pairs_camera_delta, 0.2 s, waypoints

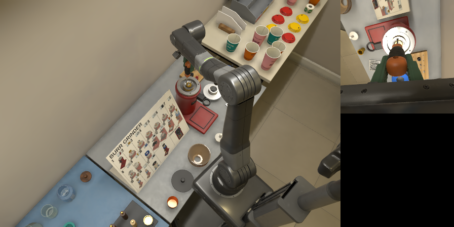R 88 -221 1274, -3 48 88, -70 -64 32, 31. Base. Camera 1450, 3 -47 -88

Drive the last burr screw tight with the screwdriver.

position x=+1 y=+0 z=+0 rotation rx=+0.9 ry=-14.2 rz=-26.4 grip=-31 | base forward=+0 left=+0 turn_left=+0.0
